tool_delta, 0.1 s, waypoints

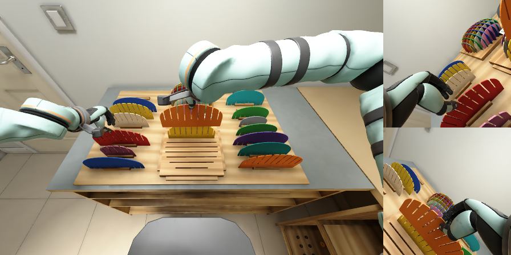R -1 286 311, -2 100 8, -10 -8 99, 0, tips 15 36 102, 20 45 102, 4 45 101. L -280 372 303, 0 99 12, 1 12 -99, 14, tips 13 -25 105, 18 -52 105, 3 -52 106. Base. Head 0 45. Camera 1370, 0 78 62, 100 0 0

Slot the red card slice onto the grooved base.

R501498554505497502501t501513493i498493497m500496498 L499502529500500500501t500501500i500499500m500499500 B501500500 E496496
